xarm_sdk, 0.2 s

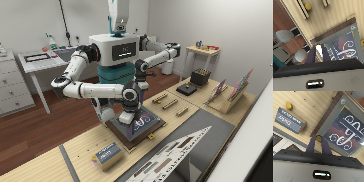R 518 -264 77, 0 0 -100, -42 91 0, 24. L 351 -41 79, 0 0 -100, 94 -35 0, 24. Base. Camera 864 -563 626, -61 58 -53, 68 74 3
right.set_servo_cartesian([518.2, -264.3, 76.8, 180.0, 0.1, -155.5])
right.set_gripper_position(157)
left.set_servo_cartesian([350.8, -40.8, 78.6, 179.9, -0.1, 69.4])
left.set_gripper_position(158)
base.move(0.0, 0.0, 0.0)

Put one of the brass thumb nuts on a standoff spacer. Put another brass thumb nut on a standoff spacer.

right.set_servo_cartesian([517.7, -265.2, 70.8, 180.0, 0.1, -155.5])
right.set_gripper_position(1)
left.set_servo_cartesian([351.3, -40.0, 72.6, 179.9, -0.2, 69.4])
left.set_gripper_position(0)
base.move(-0.1, 0.0, 0.0)
